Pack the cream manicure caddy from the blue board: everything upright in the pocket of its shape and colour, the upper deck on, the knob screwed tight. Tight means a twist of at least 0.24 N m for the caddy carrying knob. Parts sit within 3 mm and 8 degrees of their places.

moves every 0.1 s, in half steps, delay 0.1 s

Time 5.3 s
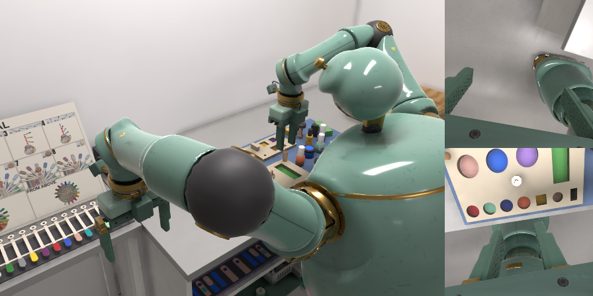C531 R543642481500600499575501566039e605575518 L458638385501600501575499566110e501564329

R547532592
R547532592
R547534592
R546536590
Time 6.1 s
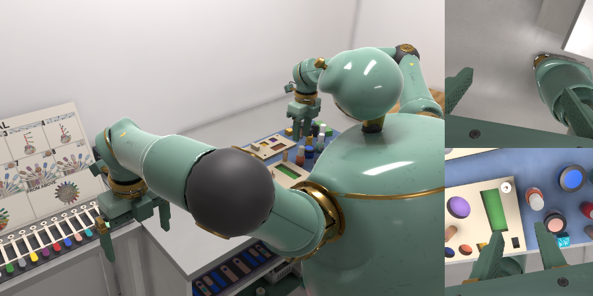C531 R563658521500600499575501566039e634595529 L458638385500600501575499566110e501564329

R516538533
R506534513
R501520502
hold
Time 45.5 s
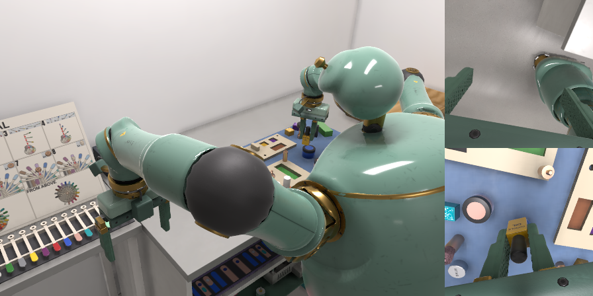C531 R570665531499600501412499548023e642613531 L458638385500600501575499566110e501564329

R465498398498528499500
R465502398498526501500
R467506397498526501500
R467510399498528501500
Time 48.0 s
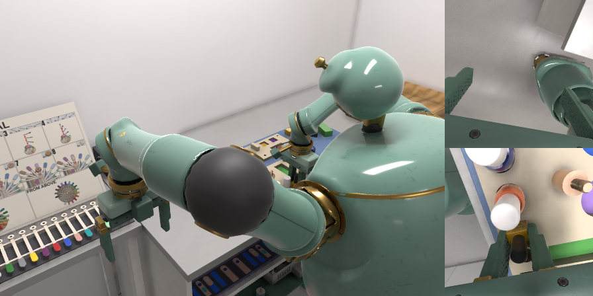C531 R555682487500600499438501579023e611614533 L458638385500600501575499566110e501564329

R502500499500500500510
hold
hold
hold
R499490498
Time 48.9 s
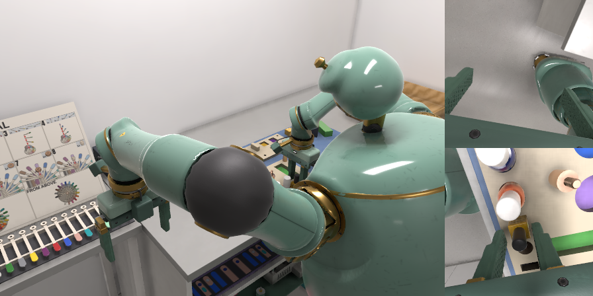C531 R555676487500600499438500579033e611611533 L458638385500600501575499566110e501564329

R512452519
R525464541
R540472563
R554476575500500500514
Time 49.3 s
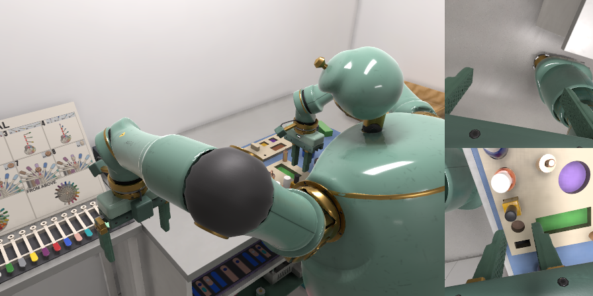C531 R558667491500600499438500579033e618605532 L458638385501600501575499566110e501564329

R565480576
R573484574
R580488570
R584492564
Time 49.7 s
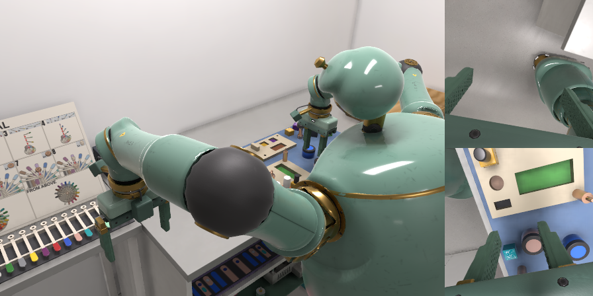C531 R573662509499600499438500579047e640607531 L458638385501600501575499566110e501564329

R590496556
R594500549
R598504539
R591510531
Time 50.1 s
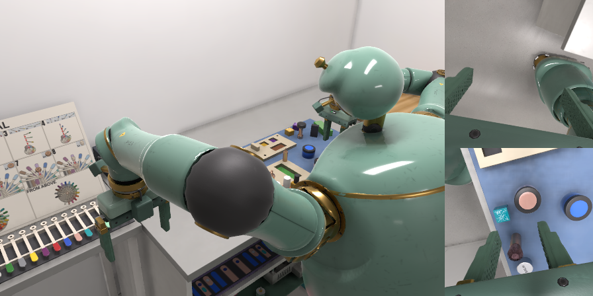C531 R591662521499600499438500579047e662612523 L458638385501600501575499566110e501564329

R575518521
R550524512503500497500
R523530506
R507526502
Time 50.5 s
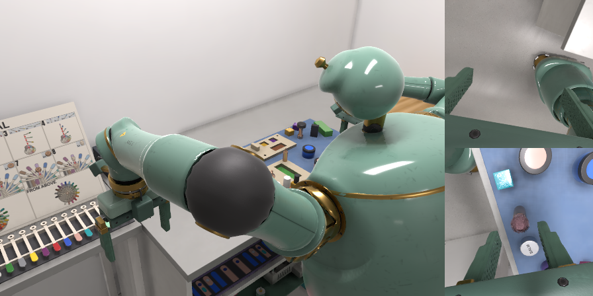C531 R605666525500600500438500579047e676618513 L458638385500600501575499566110e501564329

hold
R500502500
hold
hold
R500514500
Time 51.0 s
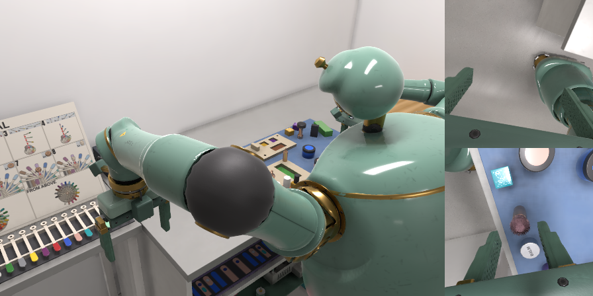C531 R605668525500600501438500579047e676618512 L458638385500600501575499566110e501564329

R498530501
R501548502
R501556502
R500548500
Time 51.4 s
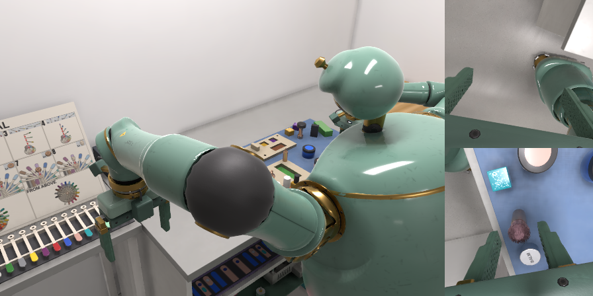C531 R605673525500600500438500579047e676619512 L458638385500600501575499566110e501564329

R499534498
R499516498
R502504499
hold
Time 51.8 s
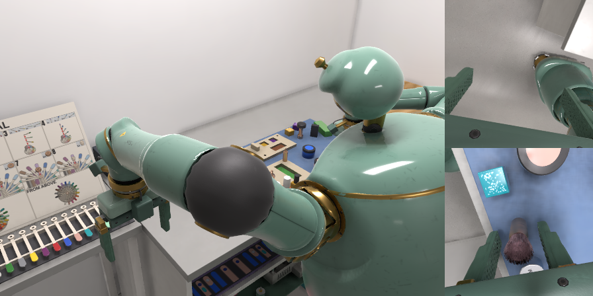C531 R605682525500600500438500579047e676620513 L458638385500600501575499566110e501564329

R500500500500500500460
R500500500500500500460
R500500500500500500465
hold
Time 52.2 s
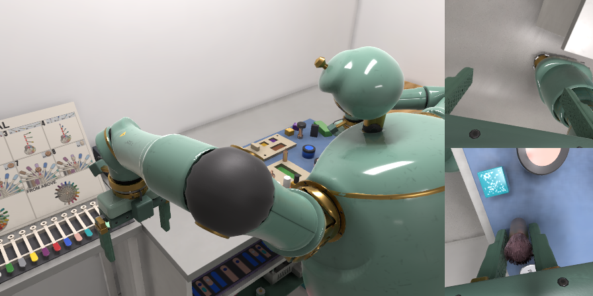C531 R605682525500600500438500579027e676620513 L458638385500600501575499566110e501564329

R501496498
R501482498
R499466498
R493456498
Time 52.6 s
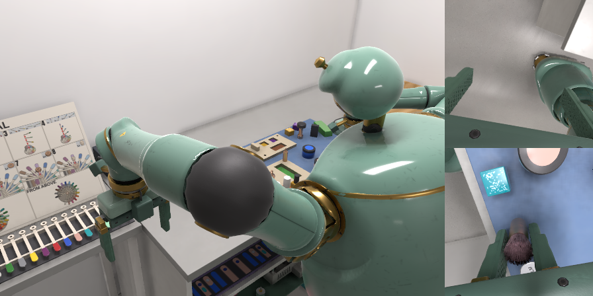C531 R605680525500600500438500579027e676620512 L458638385500600501575499566110e501564329

R484454495
R458458486
R432466475
R416472463e419468558
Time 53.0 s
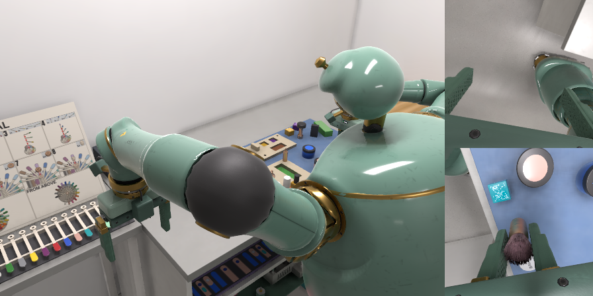C531 R601672524500600501438500579027e673618515 L458638385500600501575499566110e501564329

R411478454
R412482445
R414488436
R420494428
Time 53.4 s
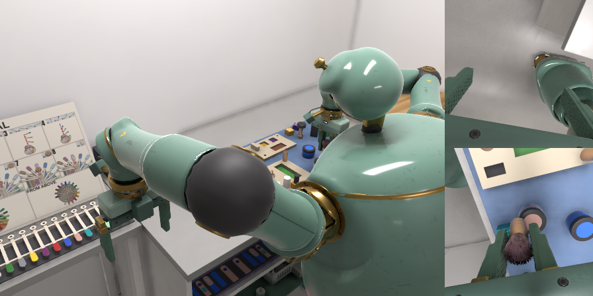C531 R583667514501600501438500579027e653611527 L458638385500600501575499566110e501564329

R427500424
R438508427
R451516435
R470526457
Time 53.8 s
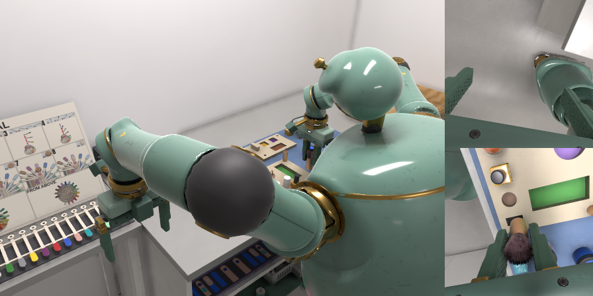C531 R566667498501600501438500579027e631606532 L458638385500600501575499566110e501564329

R485532479
R496534493
R501528498
R502516499
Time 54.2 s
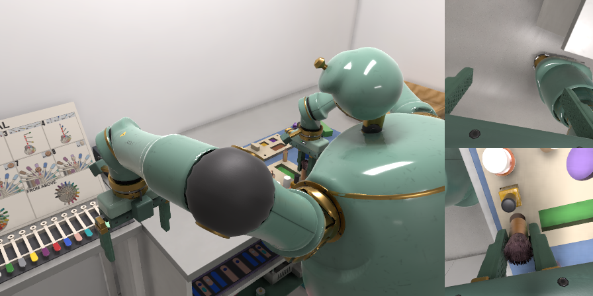C531 R563674493500600500438500579027e623608533 L458638385500600501575499566110e501564329

hold
hold
hold
R502506499
R503512497
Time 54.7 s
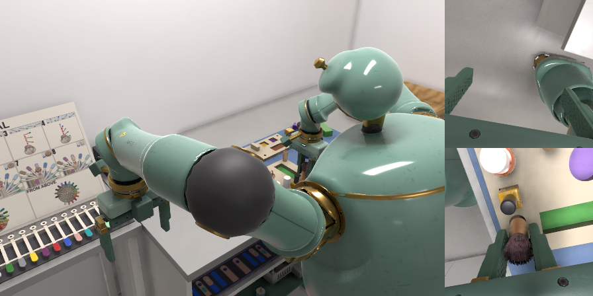C531 R563675494500600500438500579027e623610533 L458638385500600501575499566110e501564329

R503512497
R502510499
R500512500
R500514500
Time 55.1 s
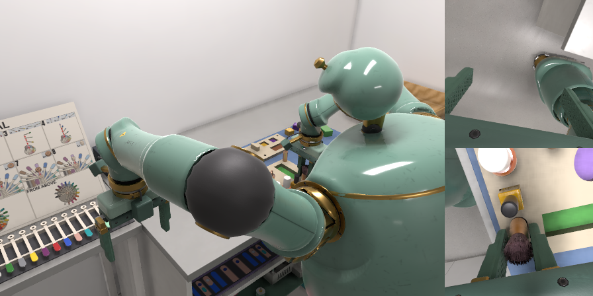C531 R563678493500600500438500579027e623612533 L458638385500600501575499566110e501564329

R500514500
R500512500
R502508499
hold
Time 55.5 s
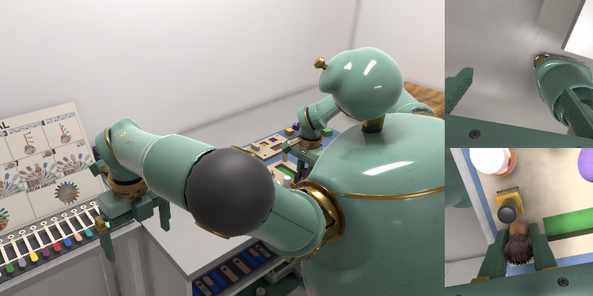C531 R563681493500600500438500579027e622614534 L458638385500600501575499566110e501564329

hold
R502500499500500500511
hold
hold
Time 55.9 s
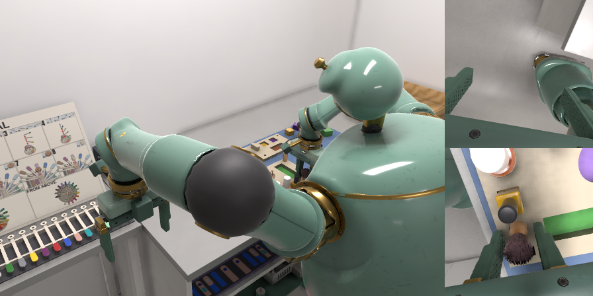C531 R563681493500600500438500579037e623614534 L458638385500600501575499566110e501564329

R500500500
R500498500
R499484498
R499466498
R499448498
R503438503
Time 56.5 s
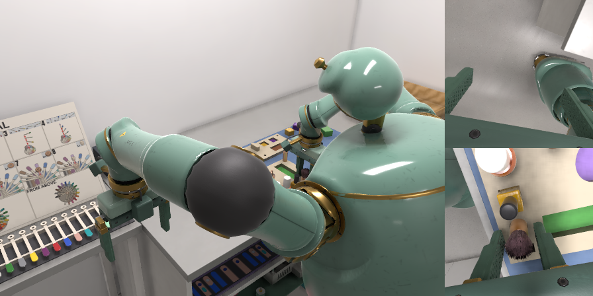C531 R563678493500600500438500579038e623612533 L458638385500600501575499566110e501564329

R507442517500498500500
R511454536500494500500
R519468563499488498500
R526478584499484498500
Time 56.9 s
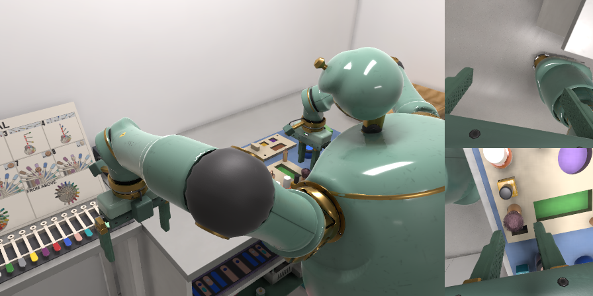C531 R564667496499600500437499578038e628605532 L458638385500600501575499566110e501564329

R531486595500482500500
R532490599500482500500
R533494601500482500500
R531498603502480499500
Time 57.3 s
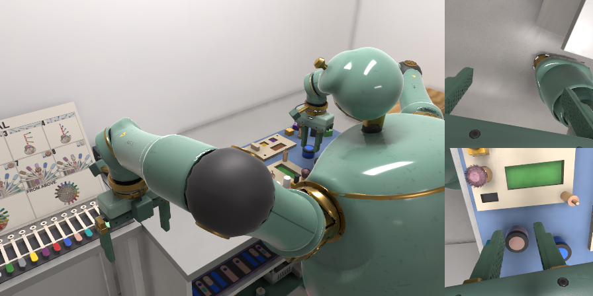C531 R570663516500600499428500569038e641608531 L458638385500600501575499566110e501564329

R533502601502480499500
R533502601502482499500
R533504601502482499500
R531506603502482499500
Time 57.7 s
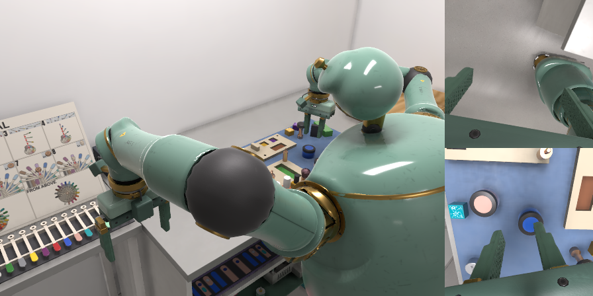C531 R577663537500600499419500558038e648612529 L458638385500600501575499566110e501564329

R531510601504482499500e504504499
R531510601504482501500e496504501
R532514599502480501500
R532518597502482499500
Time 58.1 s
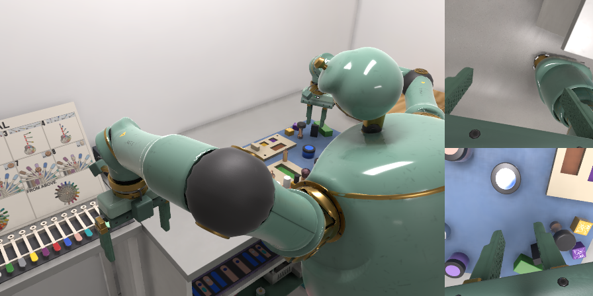C531 R583664559500600500412500547038e649614529 L458638385500600501575499566110e501564329

R525524582502486499500
R519526563504488499500
R511530536
R505530515
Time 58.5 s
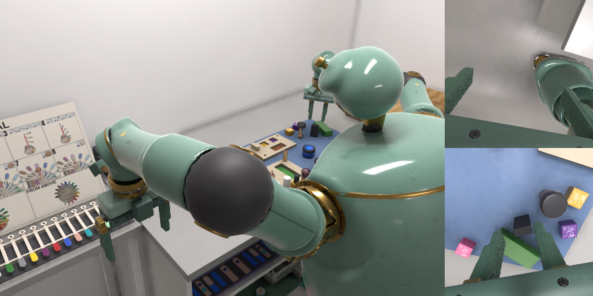C531 R588669576500600499407500537038e645617530 L458638385500600501575499566110e501564329

R501522504
hold
R499500498
hold
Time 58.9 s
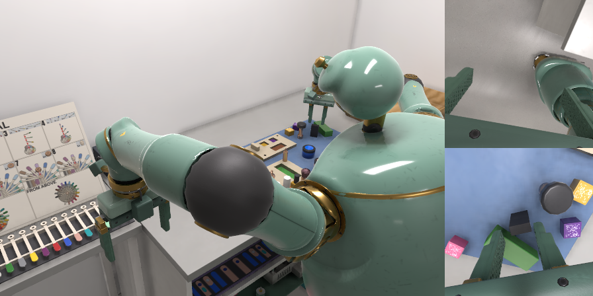C531 R589673578500600500407500536038e644619531 L458638385500600501575499566110e501564329

R500502500
R499518502500498500500
R499534502
R498538501
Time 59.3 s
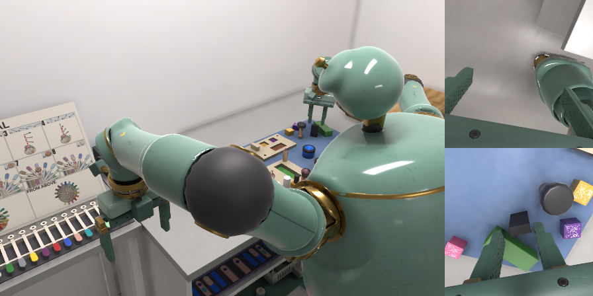C531 R589674578500600501407500536038e644619531 L458638385500600501575499566110e501564329

R500534500
R500520500
hold
hold
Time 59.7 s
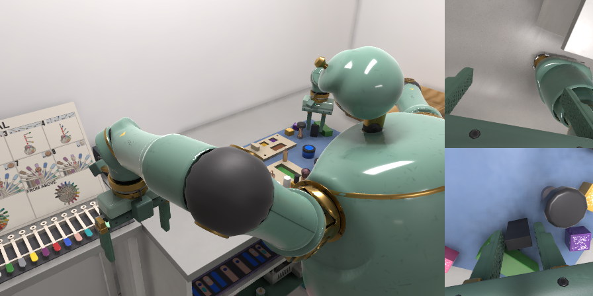C531 R588682578500600500406500535038e643622531 L458638385500600501575499566110e501564329

R501498498500500500462
hold
hold
R500500500
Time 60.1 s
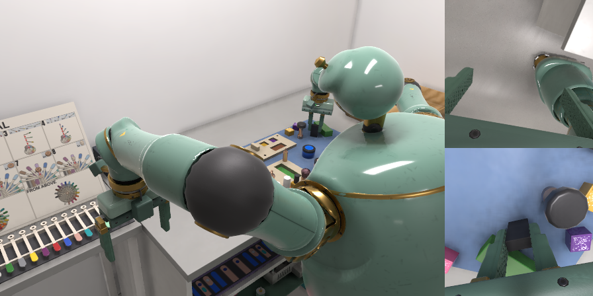C531 R588682578500600501406500535027e643622531 L458638385500600501575499566110e501564329

R500496500
R500482500
R500462500
R501438498
R501422496
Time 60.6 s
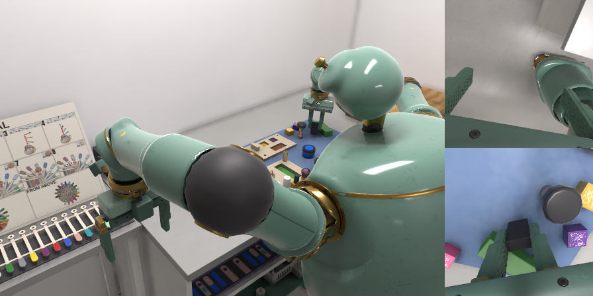C531 R588678578500600501406500535027e643621531 L458638385500600501575499566110e501564329

R497424482500504500500
R491438465500508500500
R485456436498512501500
R479468410498516501500
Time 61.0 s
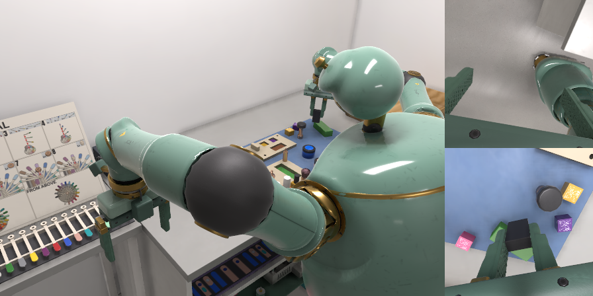C531 R588665576500600501407499537027e645615530 L458638385500600501575499566110e501564329

R479482396498520499500e524480491
R478490394498522499500
R476498394496520499500 L500498500
R476502392496520501500
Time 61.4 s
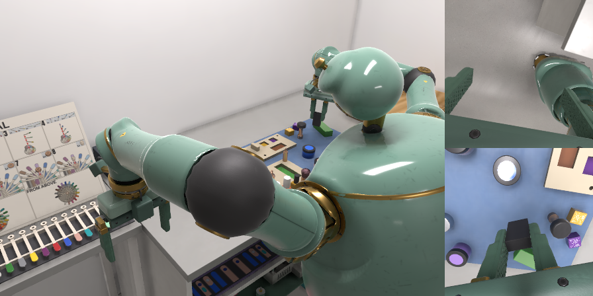C531 R583658555500600502413499550027e650612528 L458638385501600501575499566110e501564329

R476506392498520501500
R478510392498522501500
R476514392498522499500
R476516394498520501500
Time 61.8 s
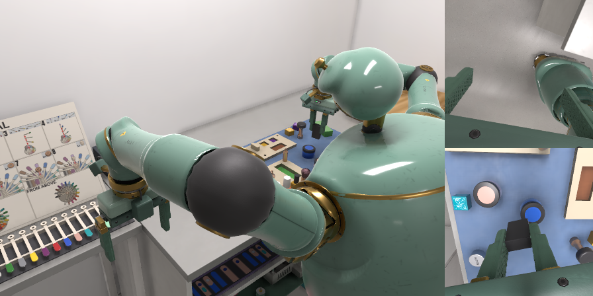C531 R578659533500600502422499562027e651610528 L458638385500600501575499566110e501564329

R476520394498520501500
R479524396496520501500
R479528404496518501500
R481532418498516501500e452490513
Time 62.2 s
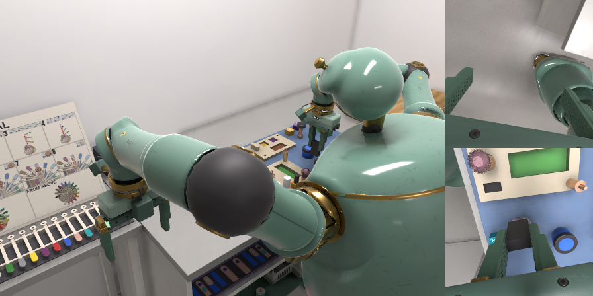C531 R574663511500600501432499573027e644608530 L458638385500600501575499566110e501564329

R488534445498510501500
R494536473498504501500
R499536490498502501500
R501530498
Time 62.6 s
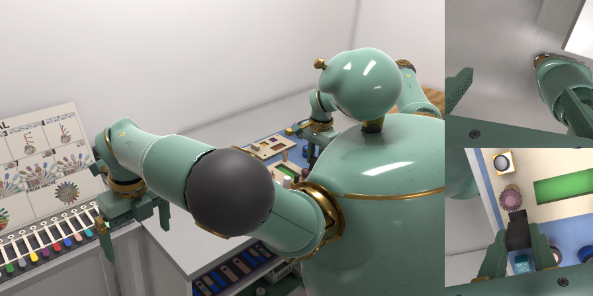C531 R571670499500600500437500578027e636608532 L458638385500600501575499566110e501564329

R501516498
hold
hold
hold
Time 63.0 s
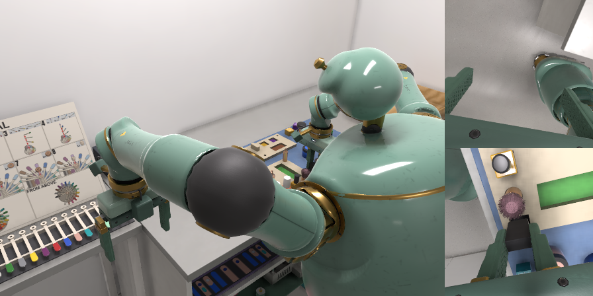C531 R571675499499600500438500578027e635611532 L458638385500600501575499566110e501564329

R498506501
R496512501
R498514501
R500512500
R500512500
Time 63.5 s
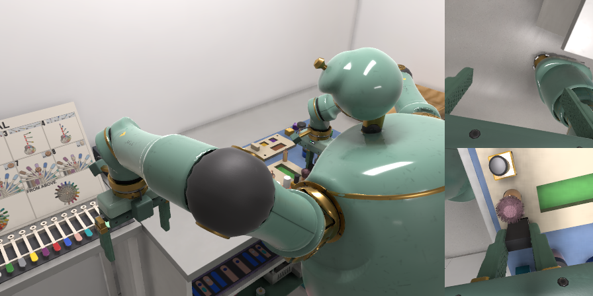C531 R571676499500600500438500578027e634612533 L458638385500600501575499566110e501564329

R500512500
R500514500
R502514499
hold
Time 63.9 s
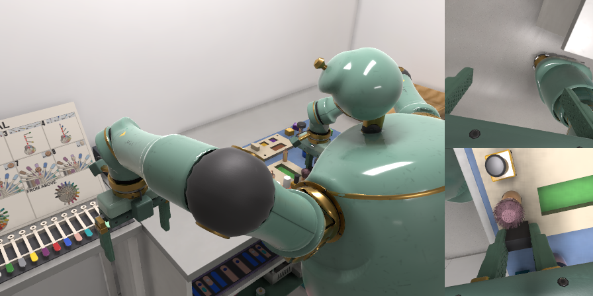C531 R571679499500600500438500578027e634614533 L458638385500600501575499566110e501564329

hold
R500502500500502500510
hold
R500502500500500500500
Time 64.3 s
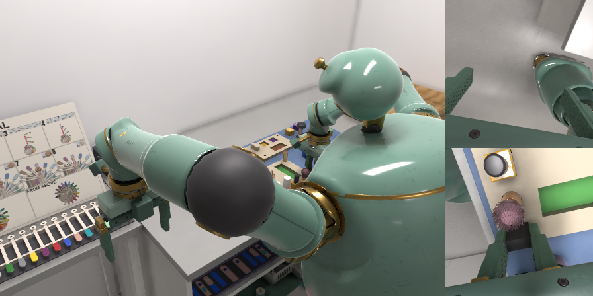C531 R571680499499600500438500578029e634614533 L458638385500600501575499566110e501564329

hold
R501496498
R501482498
R501466502
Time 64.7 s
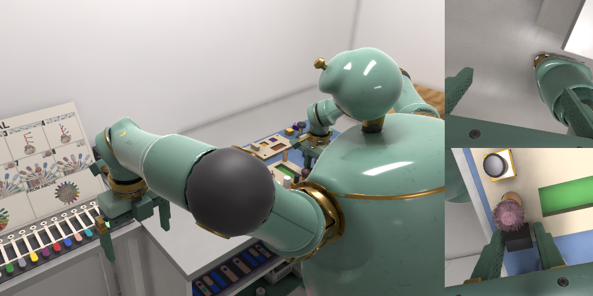C531 R571680499499600500438500578037e634614533 L458638385500600501575499566110e501564329

R503452511500506500500
R507448523500514500500
R513456536500524500500
R517468549499532498500
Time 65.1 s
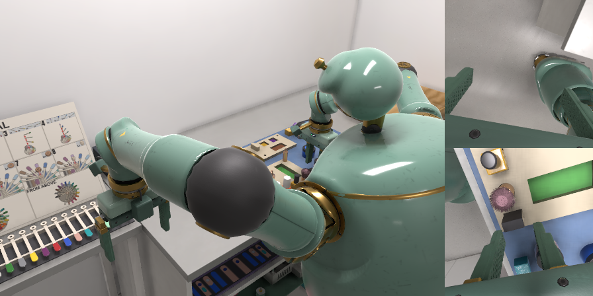C531 R571670502499600500443499582037e637609532 L458638385500600501575499566110e501564329

R521476556499536498500
R522482558500538500500
R520486559502538499500
R520488559502538499516
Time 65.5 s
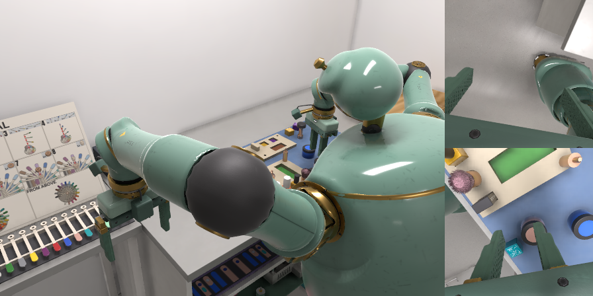C531 R576666514499600500467500594037e646608529 L458638385500600501575499566110e501564329

R520490559500536500500
R522492558500536500500
R522494558501536498500
R519496557501538498500
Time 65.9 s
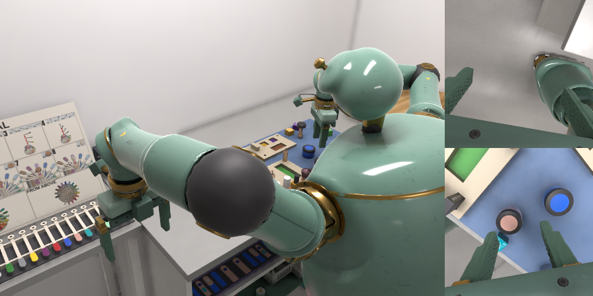C531 R580664527500600500494500600053e652609527 L458638385500600501575499566110e501564329

R519496557500538500500
R520496559500538500500
R522498558502536499500
R520500559502536499500
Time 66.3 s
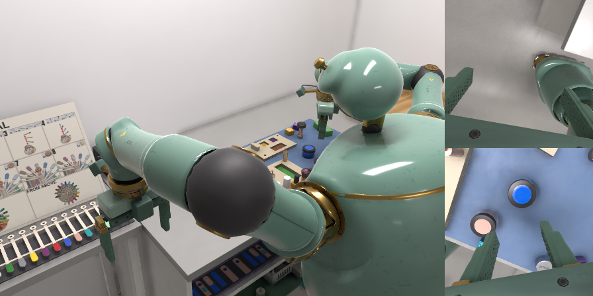C531 R584663539500600499521501598053e655609526 L458638385500600501575499566110e501564329

R520502559502536499500
R520502559502538499500
R521502556502538499500
R521502556502536499500
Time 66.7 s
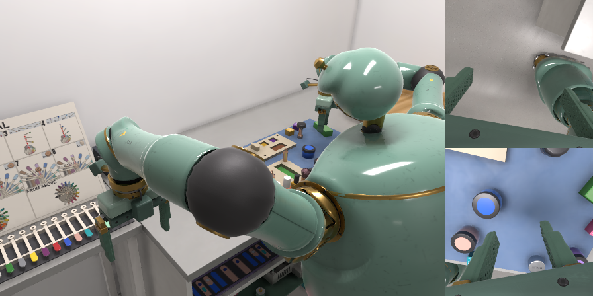C531 R587664550501600500544500590053e655610526 L458638385500600501575499566110e501564329

R520504559502536499500
R520506559500536500500
R520508559500536500500e490492503
R522510558502538499500
